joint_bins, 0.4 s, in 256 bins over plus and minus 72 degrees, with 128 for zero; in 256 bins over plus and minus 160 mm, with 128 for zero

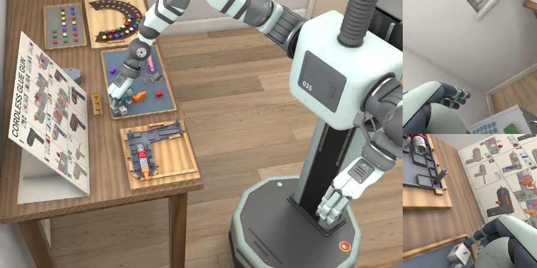R joints 129 27 -31 95 -34 0 -36, 508 -435 26, -1 0 -100, 99 13 -1, 18, tips 12 18 105, 13 60 105, 5 37 62, -9 34 56. L joints 170 61 50 120 79 -17 -37, 419 308 305, 0 0 -100, -100 0 0, 81, tips 13 10 103, 18 -89 104, 3 -89 105, -11 -90 102. Torso joints 665. Base. Camera 1007 569 1096, -44 -53 -73, -80 60 4

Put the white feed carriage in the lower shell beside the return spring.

127 128 128 128 128 128 128 39 128 132 128 128 126 128 128 128 128 128 128 128 128 128 128 128 128 128 128 255 128 128 128 128 128 128 128 128 128 128 128 128 128 128 128 128
